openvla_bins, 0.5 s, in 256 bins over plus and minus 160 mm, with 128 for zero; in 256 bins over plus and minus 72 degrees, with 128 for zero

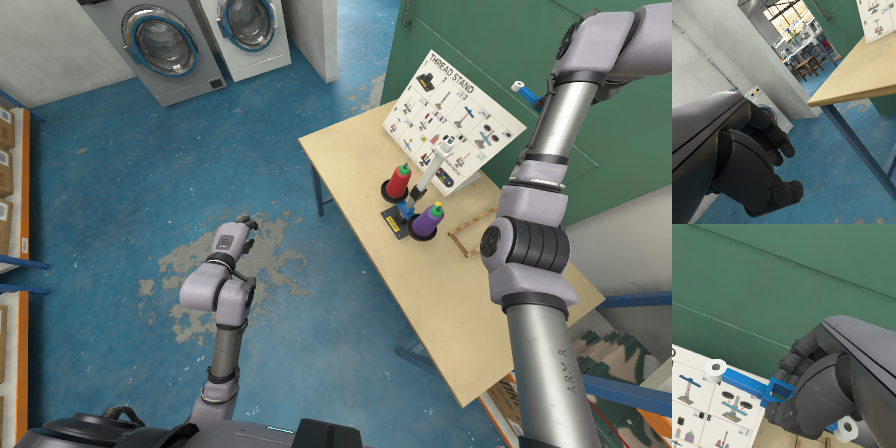R 477 -280 509, -17 10 98, 89 -42 19, 20, tips 15 29 124, 22 64 125, 5 64 125, -12 42 56, -28 39 51. L -247 31 661, 1 -4 100, -10 99 4, 25, tips 15 -27 124, 22 -67 125, 5 -67 125, -11 -40 66, -27 -38 59. Base. Head 9 67. Camera 739, 0 -40 -92

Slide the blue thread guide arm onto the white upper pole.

88 111 104 128 128 126 14 128 128 128 128 128 128 128 128 128 128 128 128 128 128 128 128 128 128 128 128 128 65 128 128 128 128 128 128 128 128 128 128 128 128 128 128 128 128 128 128 128 128
